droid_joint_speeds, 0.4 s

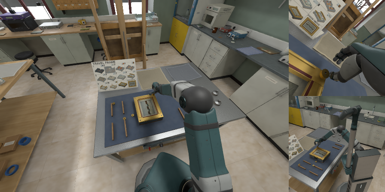R joints -44 47 90 -6 0, 550 499 106, 15 15 -98, 70 68 21, 34, tips 12 25 124, 24 74 126, 7 74 126. Torso joints 690. Base. Head 36 51. Camera 2 217 777, 51 37 -78, 59 -81 0

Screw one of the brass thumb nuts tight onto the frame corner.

[-0.07, -0.02, 0.04, -0.02, 0.00, 0.53, 0.005, -0.007, 0.000, -0.001, -0.003, 0.000, 0.000, 0.000, 0.000, 0.000, 0.000, 0.000, 0.000, 0.00, 0.00]
